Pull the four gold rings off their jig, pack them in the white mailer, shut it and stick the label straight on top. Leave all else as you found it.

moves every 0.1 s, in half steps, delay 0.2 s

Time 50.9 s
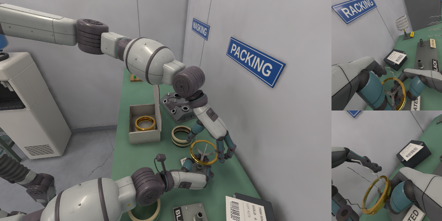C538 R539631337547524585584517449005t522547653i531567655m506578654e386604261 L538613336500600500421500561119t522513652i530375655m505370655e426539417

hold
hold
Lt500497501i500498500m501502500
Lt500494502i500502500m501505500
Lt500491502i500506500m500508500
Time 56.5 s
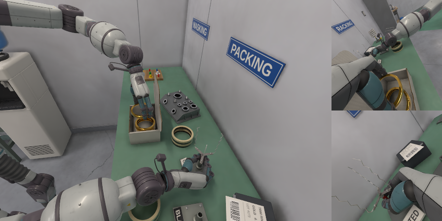C538 R539631337547524585584517449005t522547653i531566655m506578654e386604261 L471614395500600499449500586101t522503654i530382655m506381655e373534486

Rt502510497i499491497m501498500 L503526505
Rt500499500i500501500m499500500 L509550507
Rm499500500 L511562508502500502500
Rm500501500 L511562508
Rt500500499i500500499 L507554507
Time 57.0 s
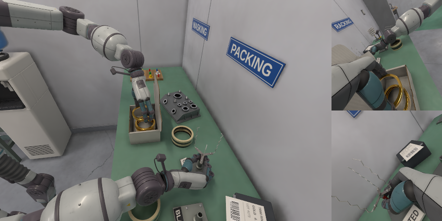C538 R539631337547524585584517449008t522545653i531568655m506579654e386604261 L473621396500600499449500586101t522503654i530382655m506381655e374536485

Rt500499500i500501500m500502500 L503544505
Rt500494500i500506500m500506500 L502534502e505508495
Rt500488500i500515500m500511499 L500530500t499484501i499512501m500505500
Rt500487500i499516500m500512500 L500520500t500495501i500504501m500502500
Rm500508500 Lt501500500i500499500m500499500
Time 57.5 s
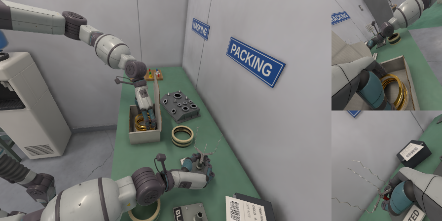C538 R539631337547524585584517449016t522541653i531572655m506584654e386604261 L474633397499600500449499586101t521503654i530382655m506381655e376541482

Rm500502501 Lt501500500
Lt500500501i500499500m500499500
Rm500497500 Lt500500501i500499500m500499500
Rm500497500 Lt500502500i500498500m500497500
Rm500497500 Lt500506498i500493499m500491500
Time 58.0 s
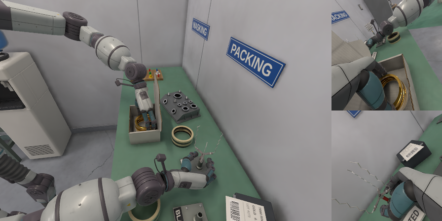C538 R539631337547524585584517449038t522530653i530586655m506592655e386603261 L474635397499600500449499586106t521505654i530380655m506379655e377542482

Rm500497500 Lt500506498m500492500
Rm500497500 Lt500506498i500495499
Rm500497500 Lt500503500
Lt500501500
Li499500500
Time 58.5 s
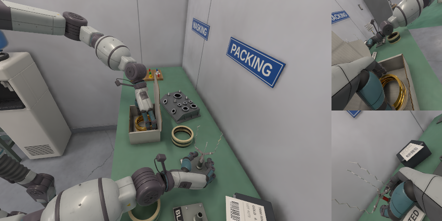C538 R539631337547524585584517449036t522530653i530586655m506587655e386604261 L474635397499600500449499586119t521512652i531372654m506371655e377542482

hold
hold
hold
hold
hold
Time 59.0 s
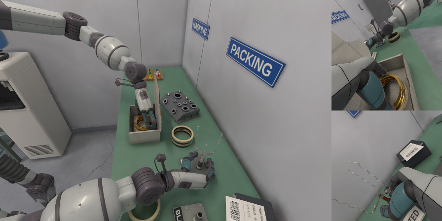C538 R539631337547524585584517449036t522530653i530586655m506586655e386604261 L474635397499600500449499586119t521513652i530371654m506371655e377542482

hold
hold
R498498500
hold
hold
R500500500
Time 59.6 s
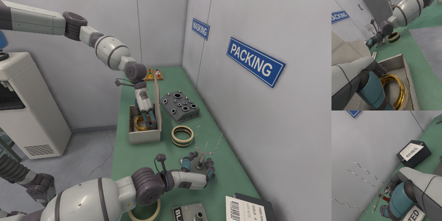C538 R539631337547524585584517449036t522530653i530586655m506586655e386604261 L474635397499600500449499586119t521513652i530371654m506371655e377542482

hold
R498500498 L500494500
R489500480 L496464499
R478500458 L494432499500498500500t500499501i500501501m500501500
R468498441 L488410498498488498500t500496501i500505501m500505500
R461492434i500497500m500498500 L480406495496476497500t500493501i500508501m500508500
